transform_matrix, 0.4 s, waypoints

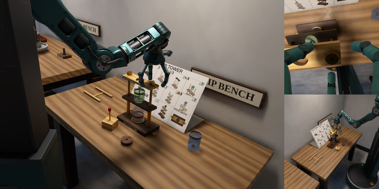R 410 -385 269, -1 0 -100, -99 -12 1, 83, tips 0 -48 152, 44 25 152, -44 25 152. Base. Camera -543 -306 687, 89 -4 -45, -1 -100 6
matrix: 0.124 -0.992 -0.008 0.410 -0.992 -0.124 0.000 -0.385 -0.001 0.008 -1.000 0.269; gripper: 0.083; thumb: 0.000 -0.048 0.152; index: 0.044 0.025 0.152; middle: -0.044 0.025 0.152
base: 0.000 0.000 0.000

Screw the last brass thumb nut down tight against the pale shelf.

matrix: 0.123 -0.992 -0.004 0.408 -0.992 -0.123 0.000 -0.385 -0.001 0.004 -1.000 0.270; gripper: 0.086; thumb: 0.000 -0.051 0.152; middle: -0.044 0.026 0.152
